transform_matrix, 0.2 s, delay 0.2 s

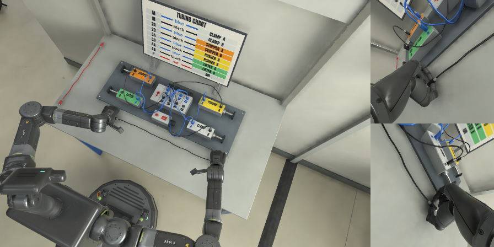R 506 -460 817, 7 -21 -98, 92 39 -2, 3, tips 17 33 106, 19 58 107, 7 44 64, -10 41 58, -22 41 52. L 494 143 817, -2 21 -98, -100 -6 1, 2, tips 18 -34 106, 18 -58 107, 7 -44 65, -10 -42 57, -22 -41 52. Base. Camera 184 -426 2094, 33 15 -93, 42 -91 0
right matrix: -0.382 0.922 0.068 0.506 0.898 0.387 -0.207 -0.460 -0.217 -0.018 -0.976 0.817; gripper: 0.003; thumb: 0.017 0.033 0.106; index: 0.019 0.058 0.107; middle: 0.007 0.044 0.064; ring: -0.010 0.041 0.058; little: -0.022 0.041 0.052
left matrix: 0.057 -0.998 -0.020 0.494 -0.976 -0.060 0.208 0.143 -0.209 0.008 -0.978 0.817; gripper: 0.002; thumb: 0.018 -0.034 0.106; index: 0.018 -0.058 0.107; middle: 0.007 -0.044 0.065; ring: -0.010 -0.042 0.057; little: -0.022 -0.041 0.052
base: 0.000 0.000 0.000

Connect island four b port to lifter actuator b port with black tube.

right matrix: -0.363 0.922 0.135 0.507 0.791 0.381 -0.479 -0.464 -0.494 -0.067 -0.867 0.817; gripper: 0.000; thumb: 0.018 0.036 0.105; index: 0.019 0.054 0.106; ring: -0.011 0.042 0.057; little: -0.021 0.041 0.052
left matrix: 0.017 -0.997 -0.081 0.494 -0.867 -0.055 0.496 0.146 -0.499 0.062 -0.864 0.818; gripper: 0.000; thumb: 0.018 -0.035 0.104; index: 0.019 -0.054 0.106; ring: -0.011 -0.043 0.057; little: -0.021 -0.040 0.053
